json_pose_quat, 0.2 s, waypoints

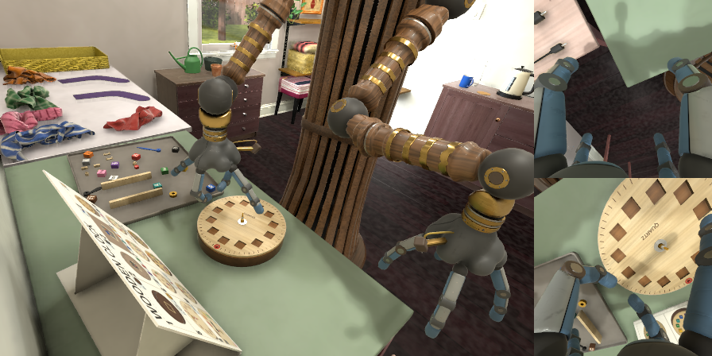R 640 -140 88, 0 0 -100, 100 1 0, 34, tips 0 -27 163, 146 0 157, 0 27 163, -146 0 157. L 629 439 106, 0 0 -100, 0 -100 0, 195, tips 0 110 179, 110 0 179, 0 -110 179, -110 0 179. Base. Camera 1186 285 603, -76 -37 -54, -50 86 10
{"right": {"position": [0.640, -0.140, 0.088], "rotation": [0.000, 0.704, 0.711, 0.003], "gripper": 0.034, "thumb": [0.000, -0.027, 0.163], "index": [0.146, 0.000, 0.157], "middle": [0.000, 0.027, 0.163], "ring": [-0.146, 0.000, 0.157]}, "left": {"position": [0.629, 0.439, 0.106], "rotation": [0.000, -1.000, 0.000, 0.001], "gripper": 0.195, "thumb": [0.000, 0.110, 0.179], "index": [0.110, 0.000, 0.179], "middle": [0.000, -0.110, 0.179], "ring": [-0.110, 0.000, 0.179]}, "base": [0.000, 0.000, 0.000]}

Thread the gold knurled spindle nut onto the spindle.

{"right": {"position": [0.637, -0.206, 0.084], "rotation": [0.000, 0.659, 0.752, 0.003], "index": [0.145, 0.000, 0.158], "middle": [0.000, 0.026, 0.163], "ring": [-0.147, 0.000, 0.157]}, "left": {"rotation": [0.001, -1.000, 0.000, 0.001]}}
